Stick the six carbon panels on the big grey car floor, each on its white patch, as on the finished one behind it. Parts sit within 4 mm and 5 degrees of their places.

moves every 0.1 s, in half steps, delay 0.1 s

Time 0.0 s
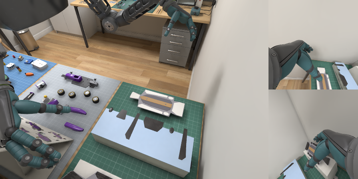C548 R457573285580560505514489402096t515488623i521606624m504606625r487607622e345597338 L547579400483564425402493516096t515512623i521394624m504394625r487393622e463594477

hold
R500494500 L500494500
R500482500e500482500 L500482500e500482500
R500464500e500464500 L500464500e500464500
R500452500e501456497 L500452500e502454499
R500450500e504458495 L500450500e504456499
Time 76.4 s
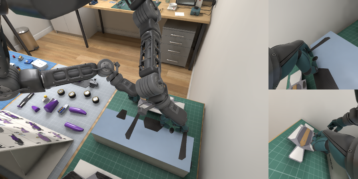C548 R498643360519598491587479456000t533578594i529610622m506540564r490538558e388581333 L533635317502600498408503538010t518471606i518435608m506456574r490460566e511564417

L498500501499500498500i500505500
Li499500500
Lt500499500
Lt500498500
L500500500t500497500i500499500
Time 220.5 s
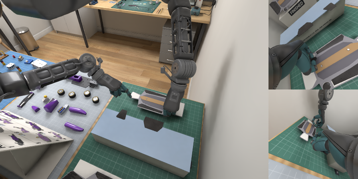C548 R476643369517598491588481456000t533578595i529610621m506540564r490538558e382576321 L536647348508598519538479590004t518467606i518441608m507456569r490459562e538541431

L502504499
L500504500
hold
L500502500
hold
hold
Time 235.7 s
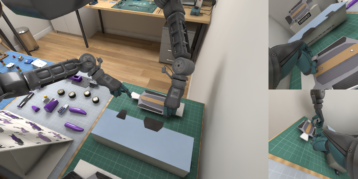C548 R476643369517598491588481456000t533578595i529610621m506540564r490538558e382577321 L535647346499600495538505592011t518472606i518435608m506457574r490460566e536550443

L507502510508498497500
L510504510509500496500
L505506507508500497500
L499506503
L498506501
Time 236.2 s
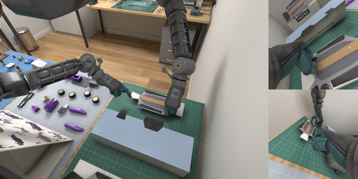C548 R476643369517598491588481456000t533578595i529610621m506540564r490538558e382577321 L536648348502600501537498593011t518472606i518435608m506457574r490460566e537548441

hold
L500502500
hold
Lt499500500
hold
L499500496
L498500494
L497500492
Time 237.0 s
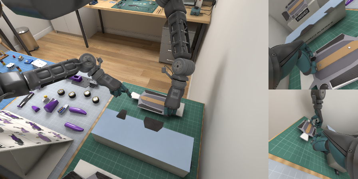C548 R476643369517598491588481456000t533578595i529610621m506540564r490538558e382577321 L536649348502600501537498593011t517472606i518435608m506457574r490460566e536548441

L495500493
L497500495
L498500497
hold
hold
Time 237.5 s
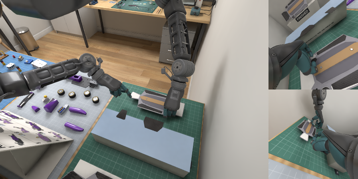C548 R476643369517598491588481456000t533578595i529610621m506540564r490538558e382577321 L535649346502600501537498593011t517472606i518435608m506457574r490460566e536549440

hold
hold
hold
L500498500
L499496498
L501496497
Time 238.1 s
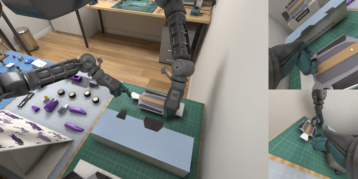C548 R476643369517598491588481456000t533578595i529610621m506540564r490538558e382577321 L535649346502600501537498593011t517472606i518435608m506457574r490460566e536549440

L499496498
hold
L500500500
hold
L500500500
L501500504
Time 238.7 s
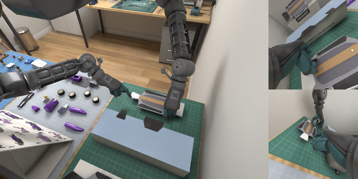C548 R476643369517598491588481456000t533578595i529610621m506540564r490538558e382577321 L535648346502600501537498593011t517472606i518435608m506457574r490460566e536548439

L502500511
L502502511
L503504508
L501506502
L500506500
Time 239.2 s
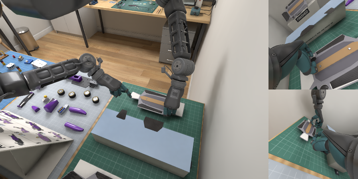C548 R476643369517598491588481456000t533578595i529610621m506540564r490538558e382577321 L536649348502600501537498593011t517472606i518435608m506457574r490460566e536548441

L498504497
L498504497t501500500
L497502495
L497502495
L497502495t500500501i499499500
